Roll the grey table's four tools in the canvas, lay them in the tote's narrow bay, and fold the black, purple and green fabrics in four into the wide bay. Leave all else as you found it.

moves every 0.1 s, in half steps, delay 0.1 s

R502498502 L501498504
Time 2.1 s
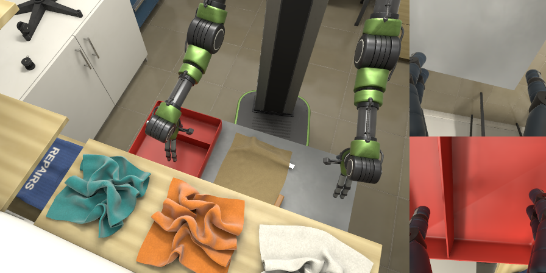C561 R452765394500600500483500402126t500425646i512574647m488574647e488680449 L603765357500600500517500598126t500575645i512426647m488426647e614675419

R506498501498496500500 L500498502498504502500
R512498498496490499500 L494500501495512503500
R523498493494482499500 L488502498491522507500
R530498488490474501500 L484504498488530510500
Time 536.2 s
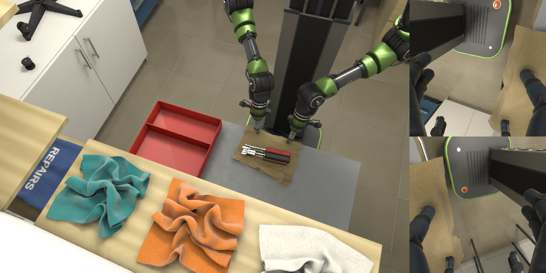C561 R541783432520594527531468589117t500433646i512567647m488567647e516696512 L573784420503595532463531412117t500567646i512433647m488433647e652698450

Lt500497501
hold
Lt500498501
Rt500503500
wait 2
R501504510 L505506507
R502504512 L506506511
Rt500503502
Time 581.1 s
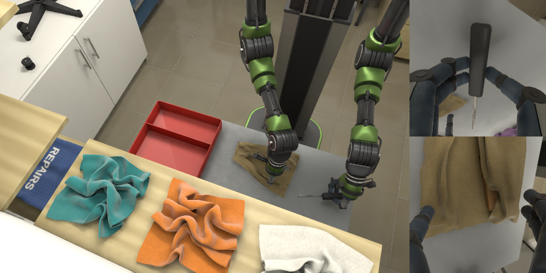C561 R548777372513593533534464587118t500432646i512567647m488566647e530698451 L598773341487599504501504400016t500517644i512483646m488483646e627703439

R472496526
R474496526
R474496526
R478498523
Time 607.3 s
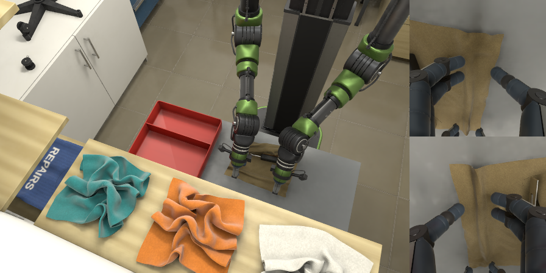C561 R514783373502600500536500593034t500474645i512525646m488525647e524702473 L550783357498600500464499407034t500526645i512475646m488475647e618702430

R502502502 L502504502i500499500m500499500
R502508502 L502508502
R501514504 L501516504
R501520504 L501518506
R501522506 L503520507
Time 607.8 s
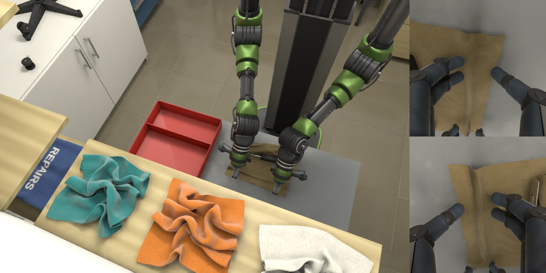C561 R515784373502600500536500593034t500474645i512525646m488525647e524702472 L551784357498600500464499407034t500526645i512475647m488474647e618702430

R501522504 L503520507
R501518504 L503518507
R502512502 L501512504
R502506502 L501506504
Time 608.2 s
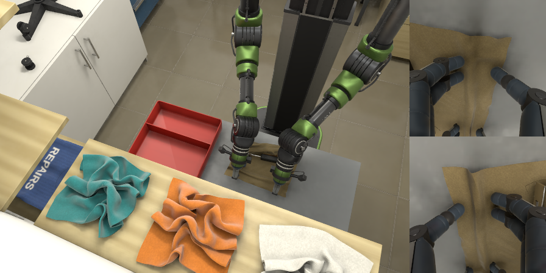C561 R515789374502600500536500593034t500474645i512525646m488525647e524702472 L551788358498600500464499407034t500526645i512474647m488474647e617702430

hold
Rm500501500
Rt500500501
Ri500501501 Li500499501
Rt500502501i500498501m500498500
R503506507t500505499i500496500m500495499 L502502502t500495498i500504499m500504499
Rt500512497i500491498m500490498 L501504504t500488497i500508498m500509498
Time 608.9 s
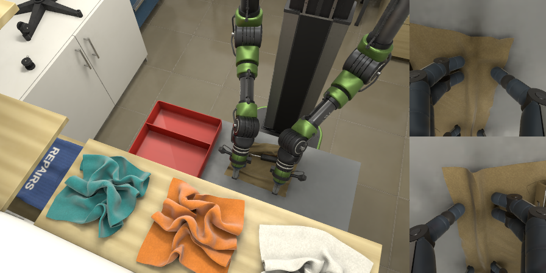C561 R515789374502600499536500593034t500474646i512526646m488525647e524702471 L551789359498600500464499407034t500526645i512475646m488475646e617701430

R503506508t500517494i500487496m500486496 L503504507t500484495i500512497m500512497
R503506508i500488497 L503502507t500487496m500511497
R503502508t500510497i500490498m500491498 L503500507t500491497i500509498m500509498
R503500508m500494499 L503500507t500494499i500507499m500507499
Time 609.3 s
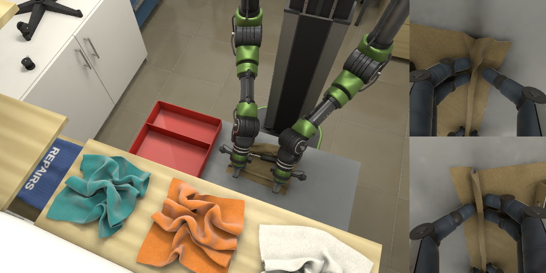C561 R515789375502600500536500593007t500489641i512514643m488513643e524702472 L551789359498600500464500407010t500512641i512484644m488485644e617702430

R503500508t500504500i500495500m500495500 L503498508i500506499m500506499
R505500509t500503500i500496500m500495500 L503498508t500496500i500505500m500505500
Rt500503500i500496500 L503498508t500496499i500505499m500505499
R503500507 L503500507
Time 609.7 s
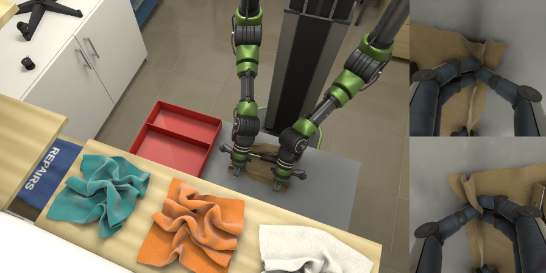C561 R515790376502600500536500593000t500494640i512508643m488507643e524702473 L552789360498600500464499407000t500506640i512491643m488492643e618702431

Rt500500501i500500501m500499500 Lt500498500i500503500m500502500
Rt500498502i500502502m500501501 Lt500501502i500501501m500499501
Rt500497502i500503502m500502501 Lt500503503i500499502m500498502
Rt500496502i500504502m500502502 Lt500504503m500497502
Rt500496502m500502502 Li500498501
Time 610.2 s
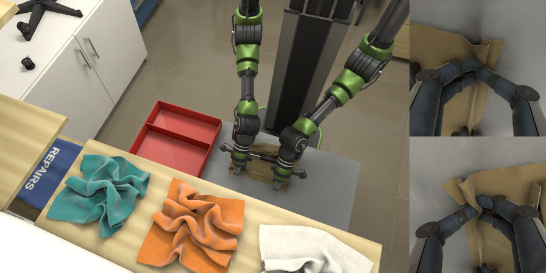C561 R516789376502600499536500593000t500493642i512507644m488508644e524702474 L552789361498600500464499407000t500507643i512492644m488492644e619702432

Rt500496502i500504502m500503501 Lt500503502
Rt500496502m500503501 Li500497501m500498501
Ri500503502 Lt500503502i500497502m500497502
Rt500499501i500501501m500500501 Lt500500501i500500501m500500501
Rt500502500i500499500m500498500 Lt500497499i500503500m500503500
Rt500504499i500498500m500496499 Lt500495498i500504499m500504499
Ri500497500 Lt500495498i500504499m500504499
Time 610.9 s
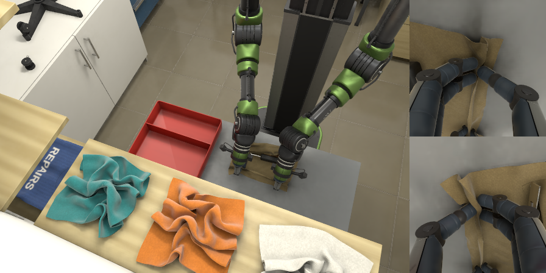C561 R516789376502600499536500593000t500492643i512508645m488508645e524702474 L552789361498600500464499407000t500507644i512492645m488493645e619702432

Rt500503499m500497499 Li500503499m500503499
Rt500503499i500498500m500497499
Lt500497499
hold
R502502502 L502500502i500503499
R501498504498500500500 L501498504
R501494506 L501492506498500502500
R501488506496500501500 L501488506496500501500
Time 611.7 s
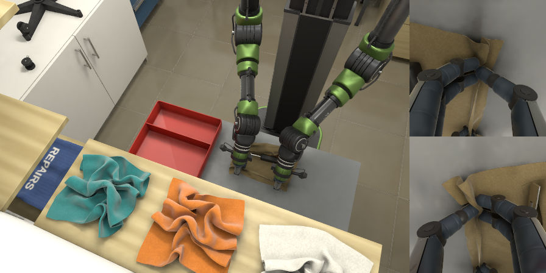C561 R516789377502600499536500593000t500493643i512506645m488506645e524702474 L552789361498600500464499407000t500506643i512493645m488494645e619702432

R503484507493500503500t500503499i500498499m500497499 L503484507493500503500
R503482507493500503500 L505482509
R503482507494500501500 L505482509495500503500
R503482505496500501500 L503482507496500501500
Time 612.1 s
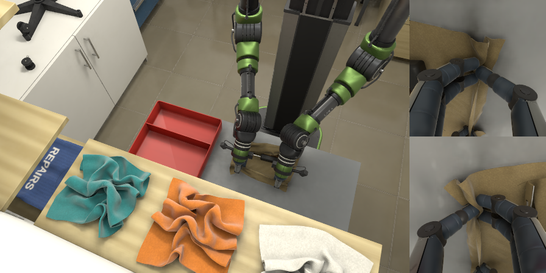C561 R516787378501600496536503593000t500494643i512506645m488506645e524703477 L552787362497600497464496407000t500506643i512493645m488494645e621702434

R503484507496500501500 L503486507496500501500
R501486506496500501500 L501488504496500501500
Rt500503499 L501490504
hold
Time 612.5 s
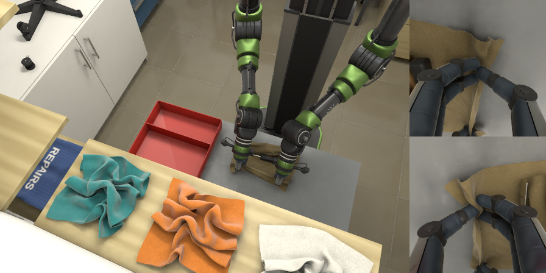C561 R516784378500600494536506593000t500494643i512506645m488506645e524703480 L553784363496600495464494407000t500506643i512493645m488494645e623702436

hold
hold
R503494505498500502500i500497499 L501496504498500502500
R505490509496500501500 L503490508496500501500
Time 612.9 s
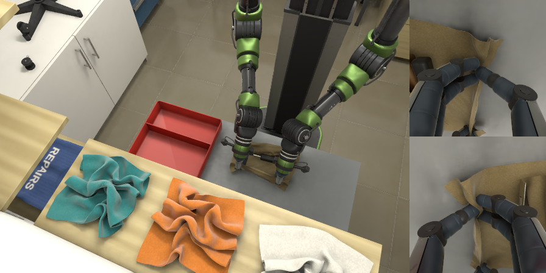C561 R516784378500600493536507593000t500494643i512506645m488506645e524703481 L553783363496600494464493407000t500506643i512493645m488494645e624702436

R506486513493500503500 L506484513494500501500
R506482517492500503500m500496499 L508480517492500503500
R508480517491500505500 L506478517492500503500
R507480519492500503500t500504499 L508478517492500503500
